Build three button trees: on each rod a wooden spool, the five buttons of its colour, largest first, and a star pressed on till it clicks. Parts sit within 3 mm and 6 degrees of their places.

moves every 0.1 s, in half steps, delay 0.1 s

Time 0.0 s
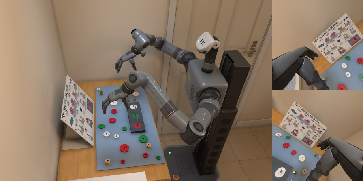C539 R489721577500600499400500492096t517487622i529606624m506607625r482607621e551712651 L479715477500600500600500507096t517513622i529394623m506393625r482393621e567702423

hold
R500496500 L500496500
R500488500e500488500 L500488500e500488500
R500476500e500474500 L500476500e500474500
R502464500e502464500 L502464500e500464500
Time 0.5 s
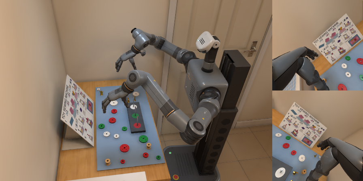C539 R489719577500600499400500492096t517487622i529606624m506607625r482607621e551711651 L479713477500600500600500507096t517513622i529394623m506393625r482393621e567701424

R502456500e500460500 L502456500e500460500
R500448500e496456498 L500448500e498456502
R500452500e498458498 L500452500e498458502
R500462500e500462500 L500462500e500464500
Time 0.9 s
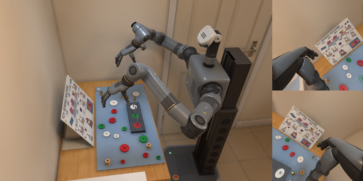C539 R489709577500600499400500492096t517487622i529606624m506607625r482607621e550702651 L479702477500600500600500507096t517513622i529394623m506393625r482393621e567692424

R500464500e500464500 L500464500e500464500
R500464500e500464500 L500464500e500464500
R500466500e500464500 L502466500e500464500
R500462500e500462500 L502464500e500464500
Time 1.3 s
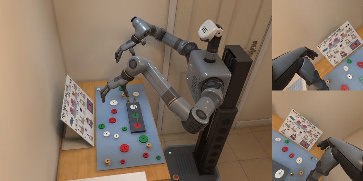C539 R489701577500600499400500492096t517487622i529606624m506607625r482607621e550694651 L479694477500600500600500507096t517513622i529394623m506393625r482393621e567684424

R500462500e500462500 L500462500e500462500
R502464500e502464500 L500464500e500462500
R502464500e500464500 L500464500e500464500
R500466500e500464500 L500466500e500466500
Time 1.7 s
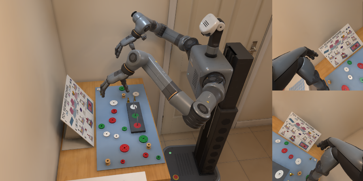C539 R489693577500600499400500492096t517487622i529606624m506607625r482607621e550685651 L479686477500600500600500507096t517513622i529394623m506393625r482393621e567675424

R500466500e500466500 L500466500e500466500
R500466500e500466500 L500466500e500466500
R500466500e500466500 L500466500e500466500
R500466500e500466500 L500466500e500466500
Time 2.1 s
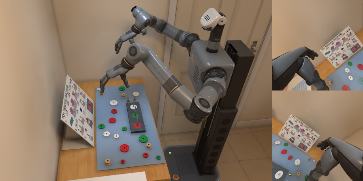C539 R489685577500600499400500492096t517487622i529606624m506607625r482607621e550677651 L479678477500600500600500507096t517513622i529394623m506393625r482393621e567668424

R500466500e500466500 L502466500e500466500
R500470500e502468500 L502470500e502466498
R500478500e504470502 L500478500e504468496
L500490500
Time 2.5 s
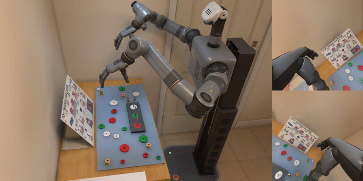C539 R489678577500600499400500492096t517487622i529606624m506607625r482607621e550670651 L479672477500600500600500507096t517513622i529394623m506393625r482393621e567660424

R502498500
hold
hold
hold
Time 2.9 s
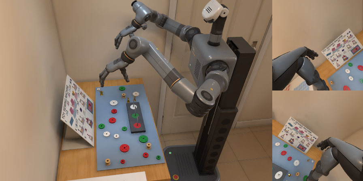C539 R489678577500600499400500492096t517487622i529606623m506607625r482607621e551668651 L479671477500600500600500507096t517513622i529394623m506393625r482393621e567658423

R500498500
B506500500
B517500500
B524500500
B520500500
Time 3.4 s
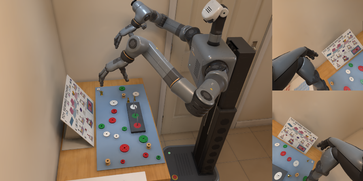C539 R488677577499600499400499492096t517487622i529606623m506607625r482607621e548668651 L478670477500600500600500507096t517513622i529394623m506393625r482393621e564658423

hold
hold
hold
hold
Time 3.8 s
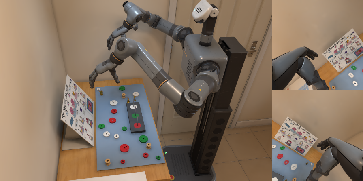C539 R478679576501600499400501492096t517487622i529606623m506607625r482607621e542668651 L467672477501600500600499507096t517513622i529394623m506393625r482393621e559658423

hold
hold
hold
hold
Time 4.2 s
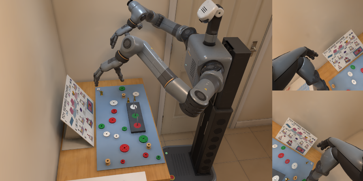C539 R482677576499600499400499492096t517487622i529606623m506607625r482607621e543668651 L472670477500600500600500507096t517513622i529394623m506393625r482393621e559658423

hold
hold
L506498500
L494508502500502500500
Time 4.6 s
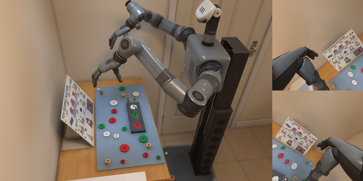C539 R481677576500600499400500492096t517487622i529606623m506607625r482607621e542668651 L471671477500600500600500507096t517513622i529394623m506393625r482393621e559658423

L487518507498506500500e492514503
R496502500 L485528513498510502500e483530507
L485538517498512502500e479548508
L485546519498514504500e477564510
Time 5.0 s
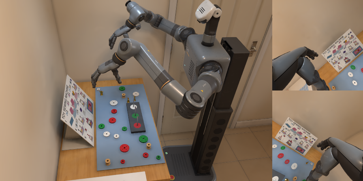C539 R480678576500600499400500492096t517487622i529606623m506607625r482607621e542668651 L469675478500600499600500503096t517513622i529394623m506393625r482393621e557661423

L483558519498516504500e477580516
L479568514500516506500e487592517
L479578508502514506500e498608520
L486582497504510506500e508612525
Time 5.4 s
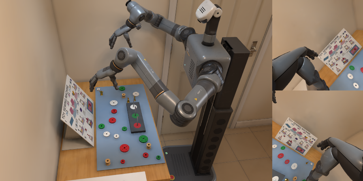C539 R481677576500600499400499492096t517487622i529606623m506607625r482607621e542668651 L465687482496600498600504491096t517513622i529394623m506393625r482393621e553678427

L493588483504506506500e522618530
L500592470504500504500e533616535
L507594458504494502500e545610540
L514594449502490500500e553600540
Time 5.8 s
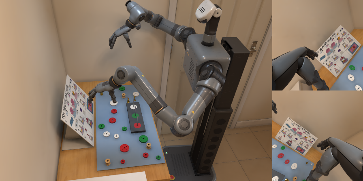C539 R481677576500600499400500492096t517487622i529606623m506607625r482607621e543668651 L463706479492600502599508487096t517513622i529394623m506393625r482393621e557704433

L523594442500488498500e559588541
L529590438498486496500e559574539
L533580442496486496500e555558536
L534566450496488496500e548544532
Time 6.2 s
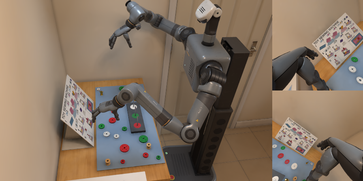C539 R481677576500600499400500492096t517487622i529606623m506607625r482607621e542668651 L467727466493600502600507496096t517513622i529394623m506393625r482393621e570724442

L527548464498490496500e534530523
L518530479498494496500e519518513
L509514491e508506507
hold
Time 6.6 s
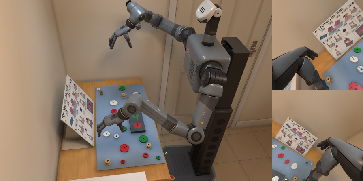C539 R481677576500600499400500492096t517487622i529606623m506607625r482607621e542668651 L473738457496600500600504504096t517513622i529394623m506393625r482393621e578731447

hold
L500500500
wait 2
R496498498496502502500
R492494493488506505500
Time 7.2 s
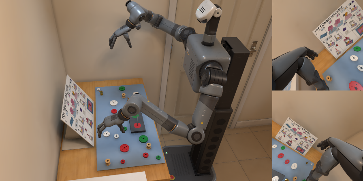C539 R481677576500600499400500492096t517487622i529606623m506607625r482607621e543668651 L474739457496600500600504504096t517513622i529394623m506393625r482393621e579731448

R487488489481508509500
R483482487475510510500
R479478484467514514500e511504511
R475472482461516515500e517508513
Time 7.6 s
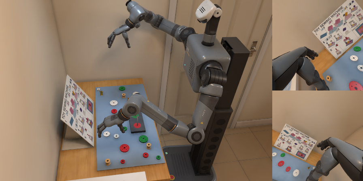C539 R478675573494599486400494498096t517487622i529606623m506607625r482607621e543670651 L474739457496600500600504504096t517513622i529394623m506393625r482393621e579731448

R473462482455518517500e515514511
R471452482446518518500e521512516
R473442488438520517500e525512516
R476434496433520515500e529514518
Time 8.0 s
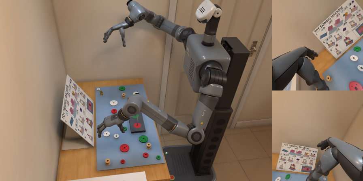C539 R471666568479587455403484516096t517487622i529606623m506607625r482607621e547671654 L473739457496600500600504504096t517513622i529394623m506393625r482393621e579732448

R500500502498500500500
hold
hold
hold
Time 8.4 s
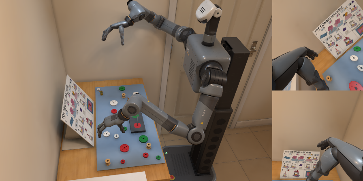C539 R470664568476583449403484519096t517487622i529606623m506607625r482607621e548672654 L474739457496600500600504504096t517513622i529394623m506393625r482393621e579732448

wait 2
Re487526489
Re474554476
R500500500e469564466
Re471564464
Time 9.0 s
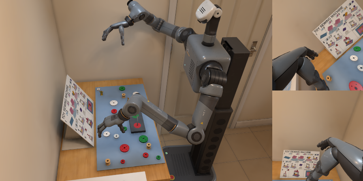C539 R470664568476583449403484519096t517487622i529606623m506607625r482607621e545678652 L474739457496600500600504504096t517513622i529394623m506393625r482393621e579732448

Re471564458
Re470564448
Re472558444
R500500500e476552444
